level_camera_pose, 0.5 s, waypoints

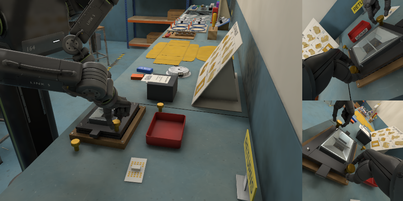R -109 399 600, 0 100 -2, 42 2 91, 16, tips 12 21 104, 13 62 106, 6 37 53, -9 35 47, -18 35 42. L -182 398 798, 0 100 0, -99 0 15, 16, tips 14 -20 104, 12 -59 106, 5 -38 53, -9 -36 47, -18 -35 43. Base. Camera 473, 0 47 88, 100 1 0
R473600400500600498542502591016t500500500i500500500m500500500r500500500l500500500 L455599449500600500401500515016t500500500i500500500m500500500r500500500l500500500 B500500500

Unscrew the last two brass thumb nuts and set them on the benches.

R472600401499600500597501523021t500496500i500501499m499499509r500499506l500499505 L454599450500600500451500587021t499504500i501495499m500501509r500501506l500502505
